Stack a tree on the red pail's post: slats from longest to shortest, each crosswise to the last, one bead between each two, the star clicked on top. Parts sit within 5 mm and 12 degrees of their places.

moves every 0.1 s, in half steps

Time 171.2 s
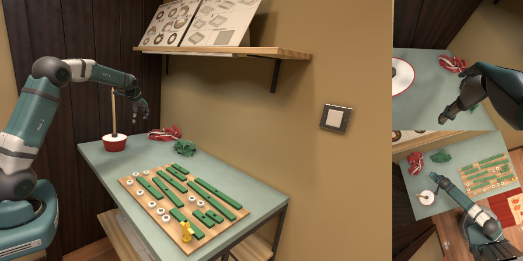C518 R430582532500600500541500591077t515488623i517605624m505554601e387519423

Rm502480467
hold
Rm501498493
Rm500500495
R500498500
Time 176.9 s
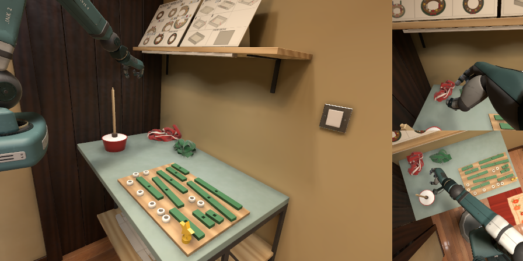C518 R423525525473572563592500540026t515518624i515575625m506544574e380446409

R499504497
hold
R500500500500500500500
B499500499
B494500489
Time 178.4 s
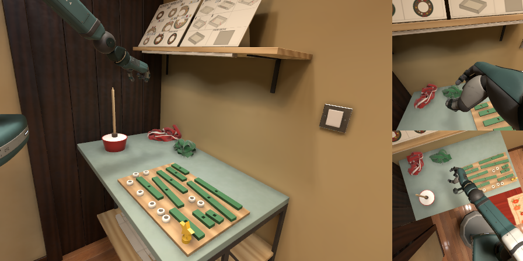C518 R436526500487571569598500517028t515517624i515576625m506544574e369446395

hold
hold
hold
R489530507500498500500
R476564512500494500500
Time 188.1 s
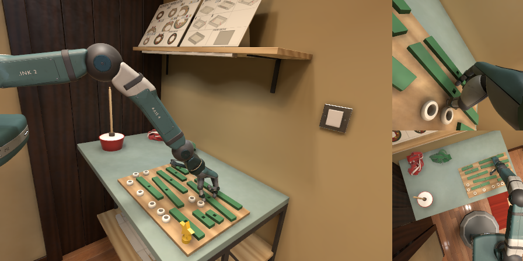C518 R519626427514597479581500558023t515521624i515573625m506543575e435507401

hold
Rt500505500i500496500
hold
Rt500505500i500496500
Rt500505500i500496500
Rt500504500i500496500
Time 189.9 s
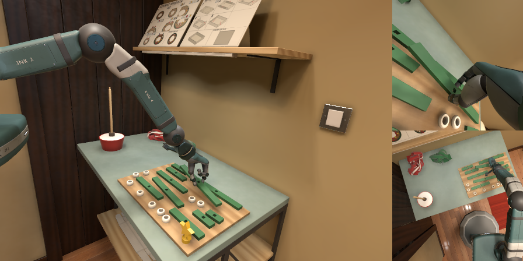C518 R507615440507599490586499551011t515529624i516565625m506544568e428494406

R419476579520516514500t501510497i501490497m500500497
R419476581523516513500t501509498i501492498m500500497
R419476581522514510500t501510497i501490497m500500497
R419474579522514510500t501509498i501492498m500501498
R419474579522514510500t501508498i501493498
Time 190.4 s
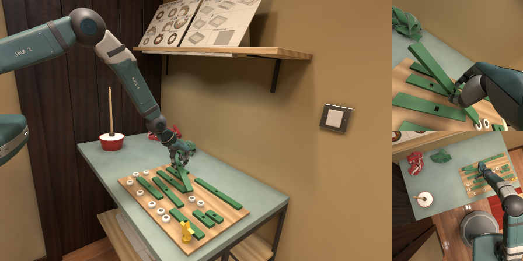C518 R486609460497600509592499540011t515529624i515565625m507544563e419485414

R419476581524512511500t501506499i501494499m500501499
R417478580522510510500t501508498i501493498
R417476580522508508500t500506499i500494499
R417476580524508509500t500505499i500495499m500500501
R417476580524506509500m500500502
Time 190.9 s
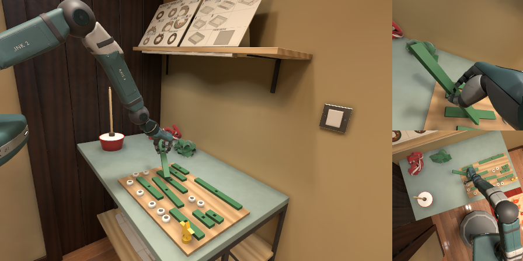C518 R465602481490595530595500531012t515529624i515566625m507545563e409479422

R417482580522504508500
R423492576523502506500t500507498i501493498
R445526561521504506500t500505499i501494499
R474558548521508506500m500500501
R495576541525514507500i501495499
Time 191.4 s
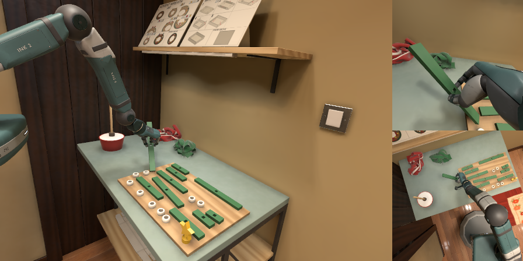C518 R450605498487587548596500527012t515529624i515566625m507545564e404483432

R504578540530518507500
R509576533531518507500t501507498i501493498
R511572523530518505500t501508498i501492498m500500499
R513562511526514503500t501509498i501491498
R511546504519510501500t501510497i501490497m500500498
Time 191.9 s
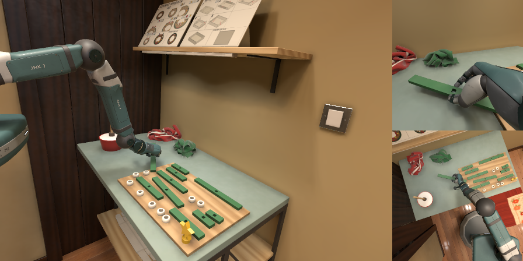C518 R452623507491571569599501512011t515529624i515565625m507545564e408505440

R509524499511506500500t501509498i501491498
Rt501505499i501495499
Ri501496499m500500501
R501500498m500500502
R500496500
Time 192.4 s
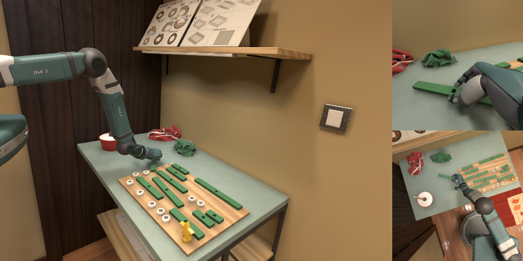C518 R453626507493568573600500510012t515529624i515566625m507545564e409510440

R497470501m500500502
R492438504500498500500
R475416514498494499500i501494499
R456408526497490501500i501495499
R443406534496486500500
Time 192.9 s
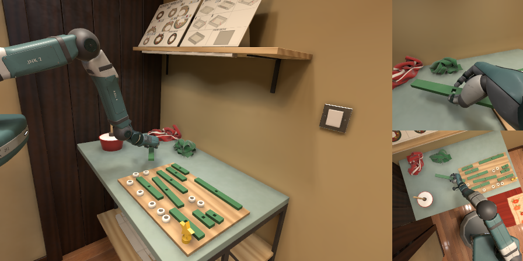C518 R447609510489569572599500515012t515529624i516566625m507545566e405496439

R437406538496486499500i500494499
R437406538496484499500t501507498i501493498m500500499
R434406539496484500500t501508498i501492498
R434406539496484500500t501509498i501491498m500500498
R434406539496484499500t501510497i501490497
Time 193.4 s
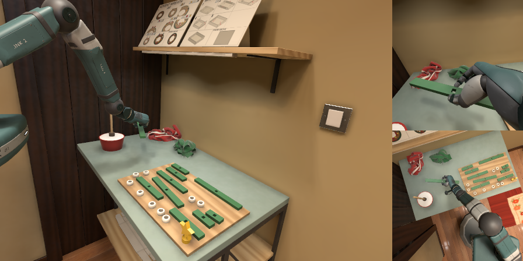C518 R431585519481572567596500528011t515529624i516566625m507545564e391476435

R434406539496484499500t501511497i501489497m500500498
R434406539496484499500t501510497i501490497
R434406539496484499500t501511497i501489497
R434406539496484499500
R434406539496484499500t501510498i502491498
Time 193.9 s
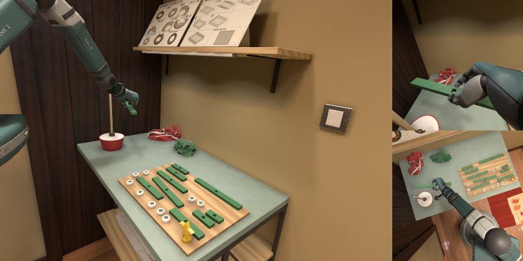C518 R415561529473574561591500541011t515529624i515565625m507545563e379463427

R432406539496486499500t501511497i502489497
R432406539496486499500
R432408539496484499500
R424420544496484499500
R418440548498482499500
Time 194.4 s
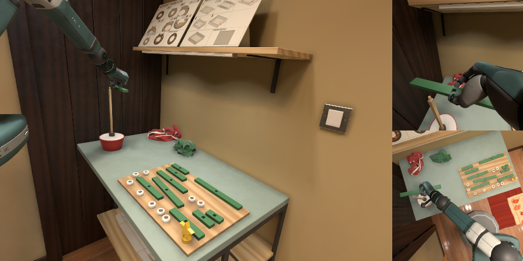C518 R397539539466576555585500553011t515529624i515565625m507545563e370456420

R421472547498484499500
R432498539500488500500
R459506523500492500500
Rt501507498i501493498
Rt500504499i500496499m500500501
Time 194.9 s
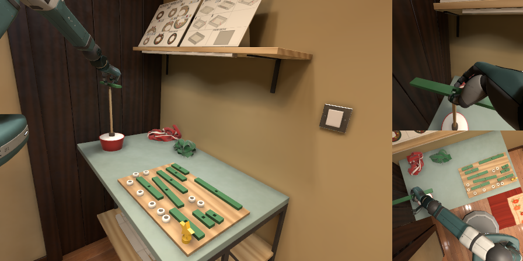C518 R386538545462577551580500559011t515529624i515565625m507545563e367458424

R498500499m500500502
R498500499
Ri501495499m500500502
hold
hold
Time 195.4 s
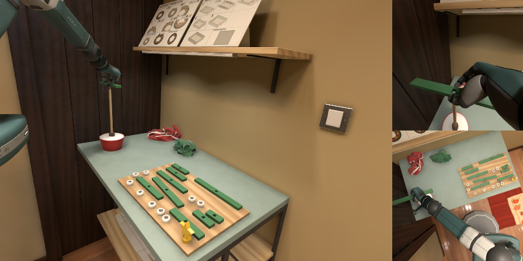C518 R386538545462577551580500559012t515529624i515566625m507544565e367457424

R501510498506502502500
R501520498510504502500
R501530496
R501536498
R498544499
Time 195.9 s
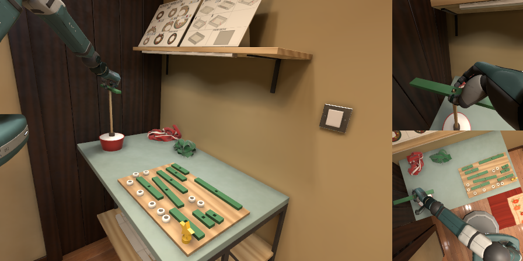C518 R386544545462574555581498558012t515529624i515566625m507544565e367459425

R498552499
R500570500
R501590498
R500604500
R500606500
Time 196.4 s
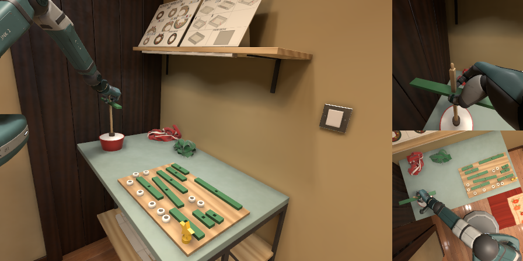C518 R386565545462574555581498558012t514529624i515566625m507544565e369466434

R501608498
R501606498
R501606498
R500606500t502506499i501493498
R501598498t502507499i501492498m500500499
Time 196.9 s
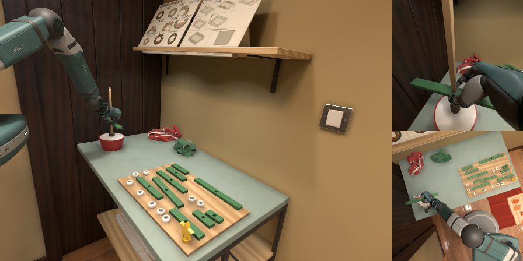C518 R386593545462574555581498558011t515529624i515566625m507544565e372482447

R501588498t502506499i501494498
R501564498t501507498i501493498
R500542500t501508498i501491498m500500499
R503518499t500509498i501490498
R503506499t500505499i500494499
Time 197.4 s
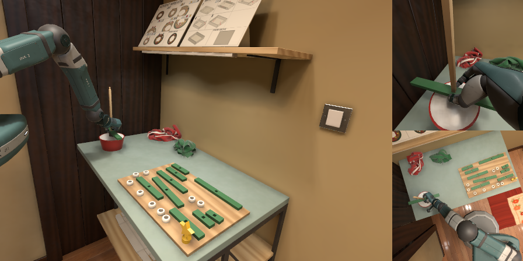C518 R386605545462574555581498558011t515529624i515565625m507544564e374493453

Rt500504499i500495499
Rm500500501
R500502500t500503499i501496499
Rt500501500i500499500
Rt500499500i500501500m500500499
Rt500497500i500503500m500500499
Rt500495500i500505500
hold
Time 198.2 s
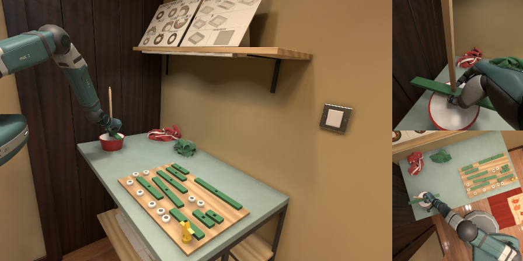C518 R386605545462574555581498558016t515526624i515568625m507544564e374494453

Rm500499504
Rt500498500m500500506
Rm500499507
Rm499500506
Rm499500505
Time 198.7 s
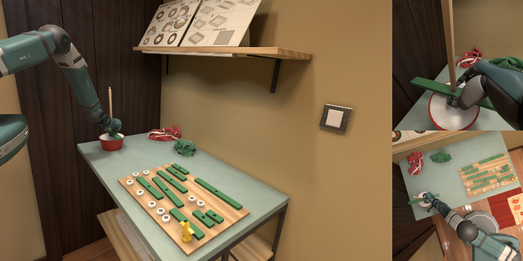C518 R386605545462574555581498558020t515522624i515571625m507543571e374494453

Rm500500502
Rm500500502
R501496496t500498500i500501500
R511484481499504502500
R525470462499508502500i500501500
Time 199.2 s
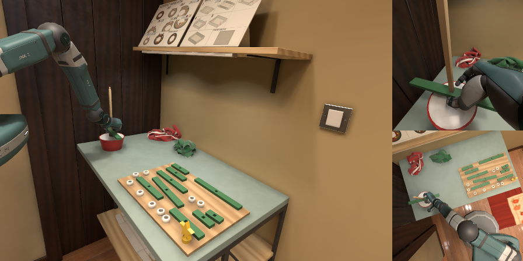C518 R388603543463574556582499557022t515521624i515573625m506543574e374492452

R539464442499510502500
R547468426497512501500
R555484409494512500500
R560500396494512498500
R563512389493514495500
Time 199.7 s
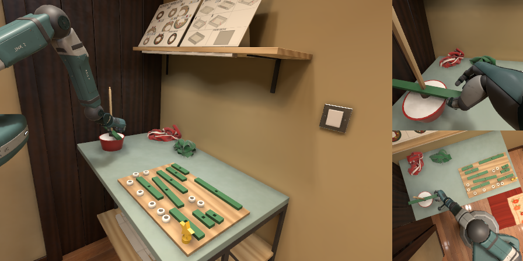C518 R401599521469576557588500548023t515521624i515573625m506543574e380481444

R563516387493516497500
R563520387493516497500
R563522389494518498500
R563526389494518498500
R563530387493520497500
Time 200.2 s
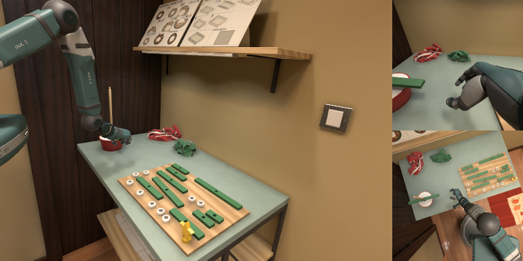C518 R416604493480580557594500534023t515520624i515573625m506543574e391478436

R563532389493520497500
R563534389493522497500
R562536391493522497500
R558538396494522500500
R549534414494520500500
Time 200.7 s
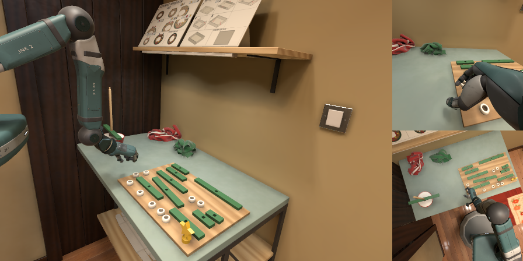C518 R431613466491583555599500515023t515520624i515573625m506543574e405482429

R537526435496514499500
R522512463498508499500
R510504485
hold
hold
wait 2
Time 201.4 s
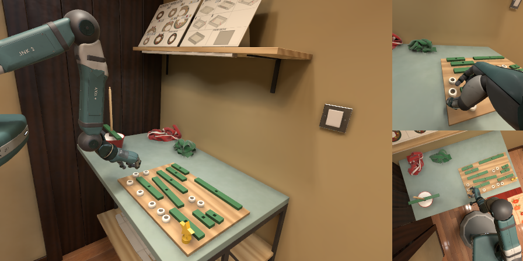C518 R435616460494584554599500510023t515520624i515573625m506543574e411485426

hold
R516512508500500500500
R529524515500502500500
R527532514
R516534508
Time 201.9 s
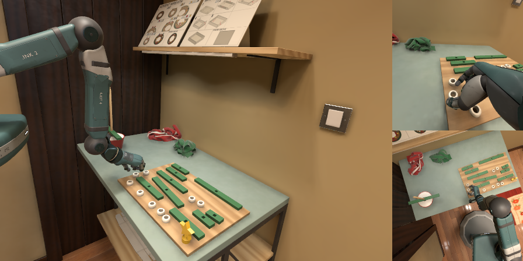C518 R440620462495584554600500509023t515520624i515573625m506543574e413489427

R507534503
R502530501
R501520498
hold
hold
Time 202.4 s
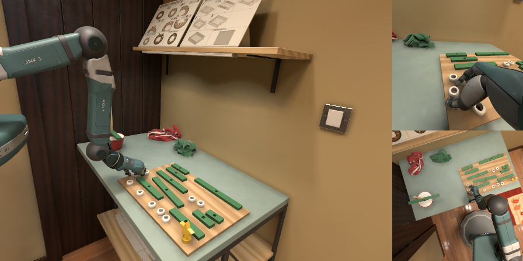C518 R440626462495584554600500509023t515520624i515573625m506543574e415495429

hold
Rt500505500i500495500
hold
Rt500505500i500495500
Rt500504500i500495500
Rt500504500i500495500
